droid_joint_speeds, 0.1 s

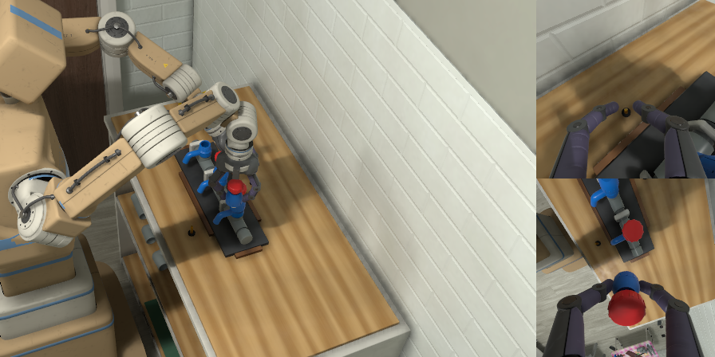R joints 143 12 -145 88 -50 50 -173, 452 -241 229, 0 0 -100, 89 -46 0, 31, tips 0 -23 145, 0 24 146. L joints 98 -5 -118 60 -32 -6 -146, 598 -47 77, 53 -41 -74, -61 -80 0, 19, tips 0 18 146, 0 -18 146. Torso joints 392. Base. Camera -41 -1224 1512, 34 58 -74, 91 -41 10

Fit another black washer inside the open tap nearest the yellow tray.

[0.00, 0.00, 0.00, 0.00, 0.00, 0.00, 0.00, 0.87, 0.000, 0.000, 0.000, 0.000, 0.000, 0.000, -0.01, 0.04, -0.01, 0.02, 0.03, 0.00, -0.02, 0.84, 0.000, 0.000, 0.000, 0.000, 0.000, 0.000, 0.000, 0.000, 0.000, 0.00]
